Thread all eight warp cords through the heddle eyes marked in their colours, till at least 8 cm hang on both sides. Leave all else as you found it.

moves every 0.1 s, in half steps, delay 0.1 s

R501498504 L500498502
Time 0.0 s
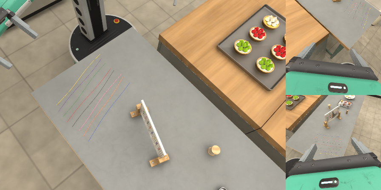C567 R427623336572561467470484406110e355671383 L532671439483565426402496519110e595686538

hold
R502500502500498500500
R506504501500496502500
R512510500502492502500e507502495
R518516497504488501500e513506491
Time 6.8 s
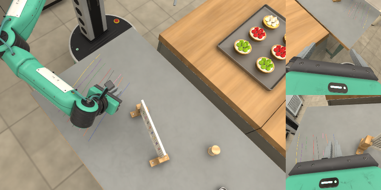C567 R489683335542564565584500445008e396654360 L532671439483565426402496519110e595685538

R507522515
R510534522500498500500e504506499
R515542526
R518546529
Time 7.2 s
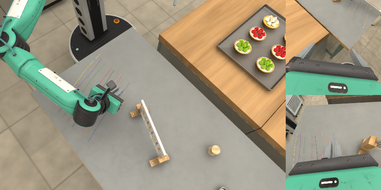C567 R491688337541564565584501446008e396655360 L532671439483565426402496519110e595685537

R516546530500498500500
R510540522
R507532515
R504522509
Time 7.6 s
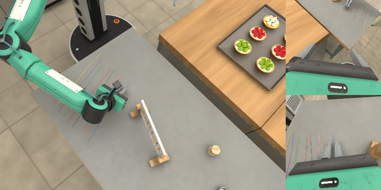C567 R494698343540564566585501447008e396658361 L532671439483565426402496519110e595686537

R501514506
R501508504498500500500
hold
L500500502
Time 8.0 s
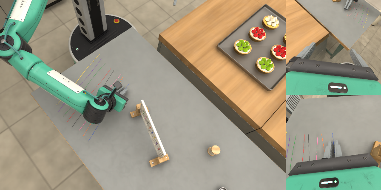C567 R495701343541564565585500447008e396659361 L532671439483565426402496520110e595686537

hold
hold
R498506502
R498504502
R500502502
R501500504500500500497
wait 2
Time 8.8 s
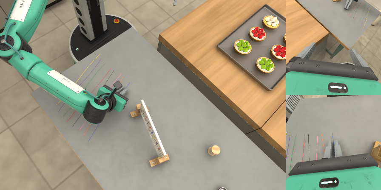C567 R495700343541564565585500447007e396659361 L532671439483565426402496519110e595686537

hold
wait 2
R498492502
R498482500
R500464500
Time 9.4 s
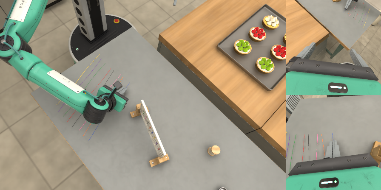C567 R495700343541564565585500447001e396659361 L532671439483565426402496519110e595686537

R500452498
R500446498
R500450498
R500462498
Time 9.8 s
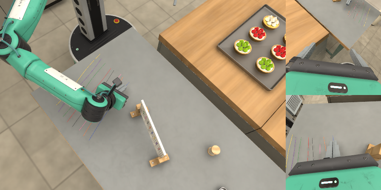C567 R495690342541564565585500447001e396656360 L532671439483565426402496519110e595686537

R500474500
R500486502
hold
hold
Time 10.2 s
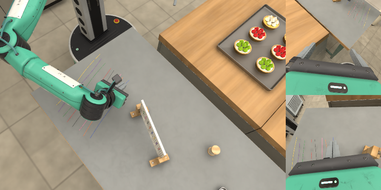C567 R494686342541564565585500447001e396655360 L532671439483565426402496519110e595686537

hold
R497496493500502500500
R494494479500508498500
R492492457499514496500
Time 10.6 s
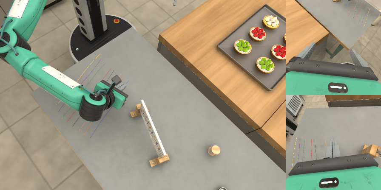C567 R494685339543563564583499445001e396655360 L532671439483565426402496519110e595686537

R486490438499520494500e498490500
R482488420500526492500
R483484410500530490500
R488486405502532487500
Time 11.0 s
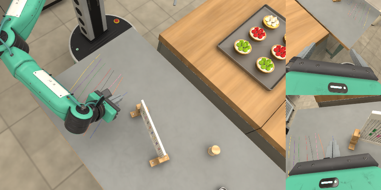C567 R491683322558560555572495431001e396654360 L532671439483565426402496519110e595686537

R494484405502532487500
R501484408502532487500
R509482411503532485500
R518482413503532485500
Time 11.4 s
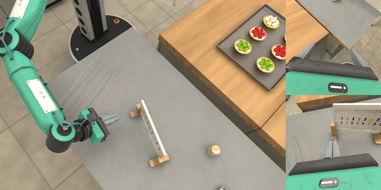C567 R490681304573553543556491417001e400654360 L532671439483565426402496519110e595686538

R525482418503530485500
R534484432504530487500
R542486453504526487500
R539488480502518489500
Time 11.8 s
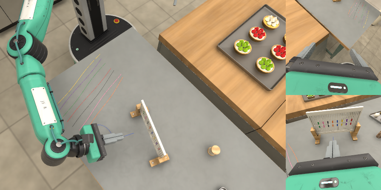C567 R497677286587542526533490406001e413655358 L532671439483565426402496519110e595686538

R529494501501512494500
R513496506
hold
hold
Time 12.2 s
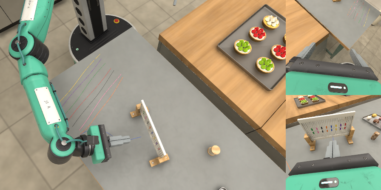C567 R501677286589540522528490405001e412656358 L532671439483565426402496519110e595685538

R501498506
hold
hold
hold
hold
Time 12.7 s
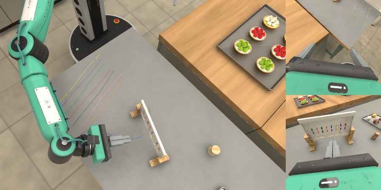C567 R501677286589540522528490405001e412656358 L532671439483565426402496519110e595686538

R509494506
R516492509
R520492510
R518492509
R512494508
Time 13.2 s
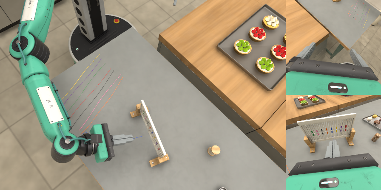C567 R504676287589540522528490405001e413656358 L532671439483565426402496519110e595686538

hold
hold
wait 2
R501496504
R507494507
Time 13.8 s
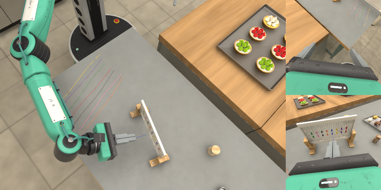C567 R505676287589540522528490405001e413656358 L532671439483565426402496520110e595686537

R514494508
R518494509
R518494511
R514494509
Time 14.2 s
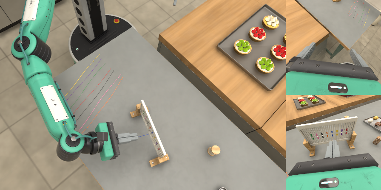C567 R508675288589540522528490405001e415656358 L532671439483565426402496519110e595686538

R510496508
R507496507
R505496507
R503496506
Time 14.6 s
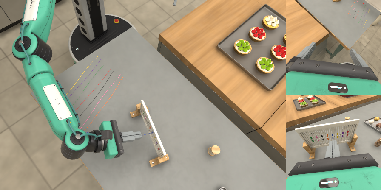C567 R510675289589540522528490405001e415656358 L532671439483565426402496519110e595686537

hold
hold
R507498505
R516500509
R523502512
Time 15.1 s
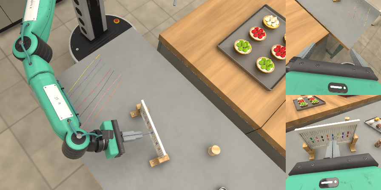C567 R512675289589540522528490405001e416656358 L532671439483565426402496519110e595686537

R527504511
R524506510
R520510510
R514510509
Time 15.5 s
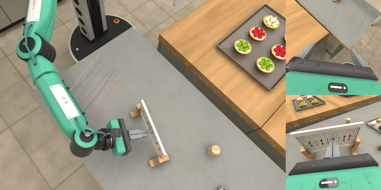C567 R517677291589540522528490405001e419657358 L532671439483565426402496519110e595686537

R512506508
R507502505
R503500504500500500508
hold
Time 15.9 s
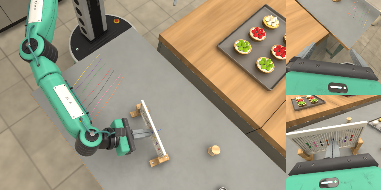C567 R519679292589540522528490405001e420658359 L532671439483565426402496519110e595686537

hold
R499496504
hold
hold
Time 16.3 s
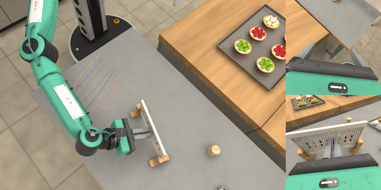C567 R519679292589540522528490405007e420658359 L532671439483565426402496519110e595686537

hold
R494490501497500505500
R490482500494502511514
R485468499492502520500
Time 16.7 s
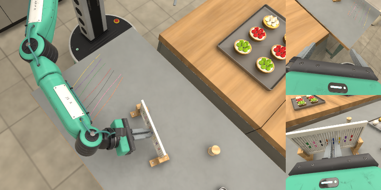C567 R518678291588542521528489405007e419656358 L532671439483565426402496519110e595686537

R482460501489502527500e499444494
R486454503486502531500e500440500
R491454506486502531500
R495454507486502533500
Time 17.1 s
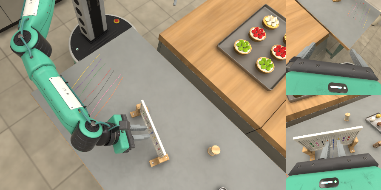C567 R516670291578560515529487405021e418645358 L532671439483565426402496519110e595686538

R497454507486504533500
R498454509486504531500
R498458509486502531500
R502466510484502534500
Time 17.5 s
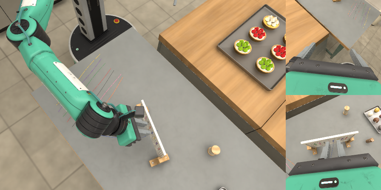C567 R515661292562578506530484406021e422633358 L532671439483565426402496519110e595686537

R508474511486504533500
R514484511486504531500
R519492513486502531500
R523500514486502531500
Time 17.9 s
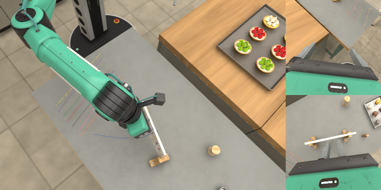C567 R517657294544590498532482407021e428627360 L532671439483565426402496519110e595685537

R527504515486502531500
R529506515486502533500
R527504513486504531500
R521502512488504525500
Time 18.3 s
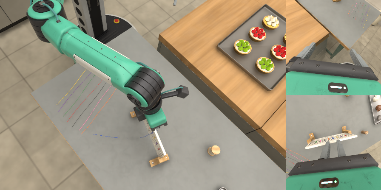C567 R523658296521597487535480409021e442622364 L532671439483565426402496519110e595685537

R512502510491502516500
R505500507496500509500
hold
hold
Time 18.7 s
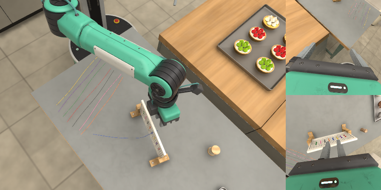C567 R526659298508598481537479409021e450621367 L532671439483565426402496519110e595685537

hold
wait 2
R496500503
hold
hold
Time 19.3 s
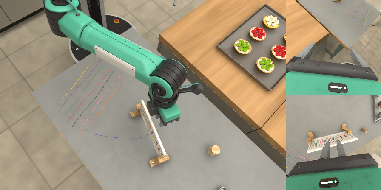C567 R526660298507598481537480409021e450621367 L532671439483565426402496519110e595685537

hold
R496506501
R496518499
R497534496
R499544494502500500500
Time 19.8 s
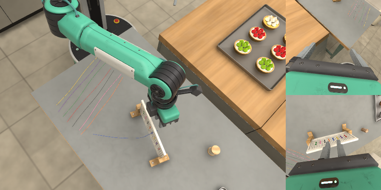C567 R526662297507598481537480409021e450622366 L532671439483565426402496519110e595685537

R498550492
R499550494
R497542496500500502500
R498534498
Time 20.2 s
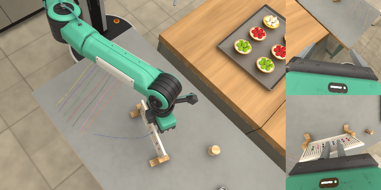C567 R526672295507598482537481409021e450627365 L532671439483565426402496519110e595685537

R500526498
R498520500
R498508502
hold
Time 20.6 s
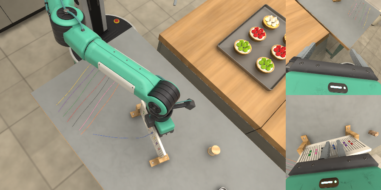C567 R526679294507598482537481409021e451631365 L532671439483565426402496519110e595685537

R498498502500500498479
hold
hold
hold
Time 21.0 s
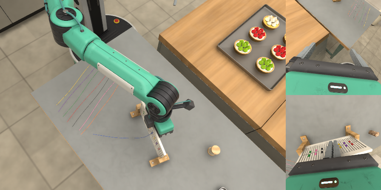C567 R526680294507598482537481409000e451631365 L532671439483565426402496519110e595685537

R501496504
R508496509501498496500
R519496513502496489500
R536496519503492483500
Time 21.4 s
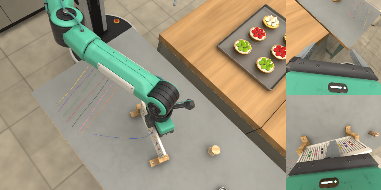C567 R527679295509598483537481409000e451631365 L532671439483565426402496519110e595685537

R552494527503488475500
R563494531504486471500
R563492531506486468500
R563492531506486468500
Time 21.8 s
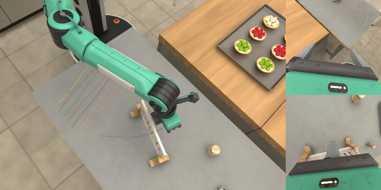C567 R539678300529595488541476412000e449634364 L532671439483565426402496519110e595685537

R556492528504488471500
R543494522504492479500
R525494515503494485510
R512496510502496491509
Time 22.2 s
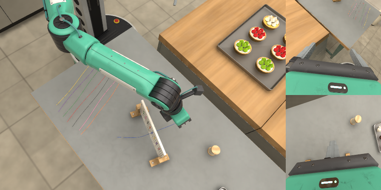C567 R550677305547588494543472414000e449637363 L532671439483565426402496519110e595685537

hold
hold
hold
hold
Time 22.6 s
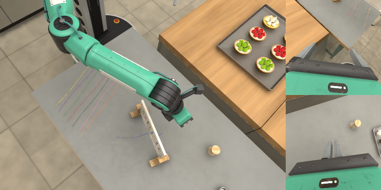C567 R551677305549587495543471414008e449637363 L532671439483565426402496519110e595685537

hold
hold
hold
hold
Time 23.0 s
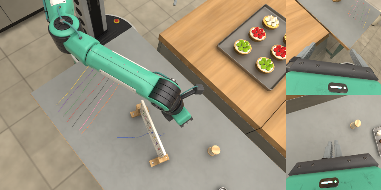C567 R551677305549587495543471414008e449637363 L532671439483565426402496519110e595685537

R492492510
R481486520502496500500e478490494
R464476535506492499500
R450468548508490498500
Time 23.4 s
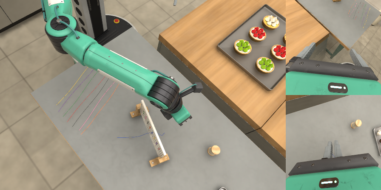C567 R548675308549587497545472415008e442635361 L532671439483565426402496520110e595685538

R438462557512486498500
R429462563514484497500
R421470564516480497500
R416480563518478497500
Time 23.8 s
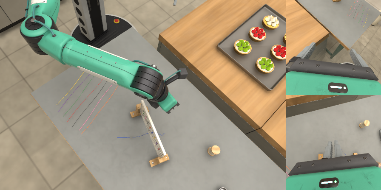C567 R534668320550586509553477418008e423635358 L532671439483565426402496520110e595685538

R411496556520476498500
R408510548522472498500
R406524541524470495500e434524505
R407534534524470495500e444524505
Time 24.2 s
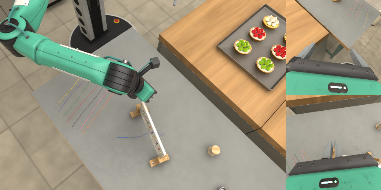C567 R518667330549583527565485425008e410638358 L532671439483565426402496520110e595685538

R408540528522472498500e452532505
R411546523522472498500e460534506
R410548521524470495500
R414550521522472496500
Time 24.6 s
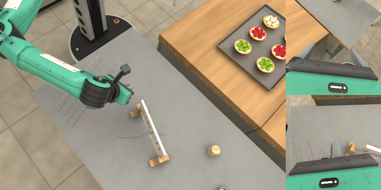C567 R496678336543574552580495441008e395646360 L532671439483565426402496519110e595685538

R435552523518476497500
R458554522516480499500
R481544518510486500500
R494528513504494499500
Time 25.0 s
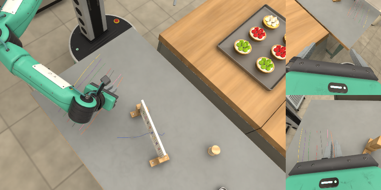C567 R483689339534566567589500454008e392651361 L532671439483565426402496519110e595685538

R500512508502498500500
hold
hold
hold
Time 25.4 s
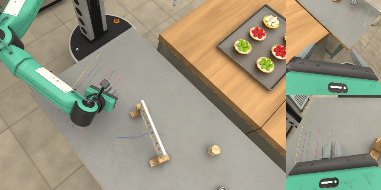C567 R483692340534565568590500456008e392652361 L532671439483565426402496519110e595685538

R501498504
hold
R504504509
R508510519
R514516528500498500500
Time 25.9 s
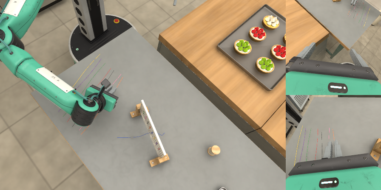C567 R484693341533565568590500456008e392652361 L532671439483565426402496519110e595685538

R519522533
R519524533
R514524528
R507518517e504498499
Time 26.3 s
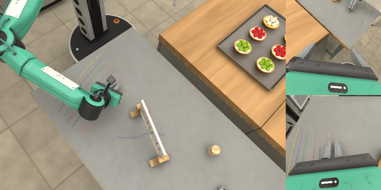C567 R488699348533565569590500457008e392655361 L532671439483565426402496519110e595685538

R502512508e509498496
hold
hold
hold
R500500502498498500497
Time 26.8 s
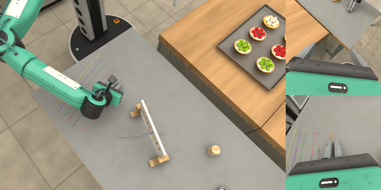C567 R488701349533565569590500457008e392654361 L532671439483565426402496520110e595685538

hold
R498500502500500500500
hold
hold
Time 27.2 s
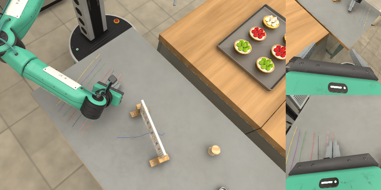C567 R488701349533565569590500457001e392654361 L532671439483565426402496519110e594685538

hold
R498492502
R498482502
R500464500
R500454498
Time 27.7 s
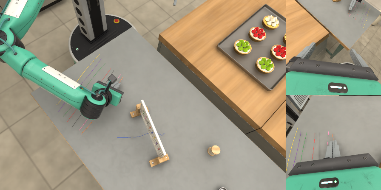C567 R488698349533565569590500457001e392654361 L532671439483565426402496519110e595685538

R500448498
R500450498
R500462498
R500474498
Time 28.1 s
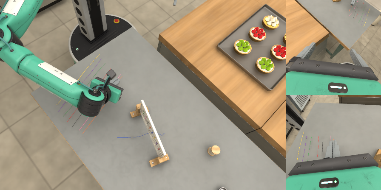C567 R488687347533565569590500457001e392651361 L532671439483565426402496519110e595685538

R500486502
hold
hold
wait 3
R502496502
